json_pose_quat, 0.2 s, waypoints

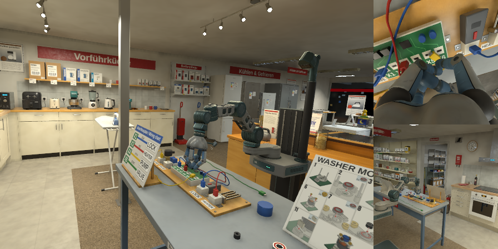R 758 109 95, 22 11 -97, 84 49 25, 0, tips 0 9 144, 12 0 153, 0 -22 98, -11 0 153. Base. Camera 1295 1003 467, -47 -87 -15, -88 47 5
{"arm": {"position": [0.758, 0.109, 0.095], "rotation": [0.067, 0.495, 0.860, 0.104], "gripper": 0.000, "thumb": [0.000, 0.009, 0.144], "index": [0.012, 0.000, 0.153], "middle": [0.000, -0.022, 0.098], "ring": [-0.011, 0.000, 0.153]}, "base": [0.000, 0.000, 0.000]}

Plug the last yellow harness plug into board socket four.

{"arm": {"position": [0.758, 0.110, 0.092], "rotation": [0.054, 0.487, 0.866, 0.096], "thumb": [0.000, 0.010, 0.145], "index": [0.001, 0.000, 0.147], "middle": [0.000, -0.023, 0.098], "ring": [0.002, 0.000, 0.146]}}
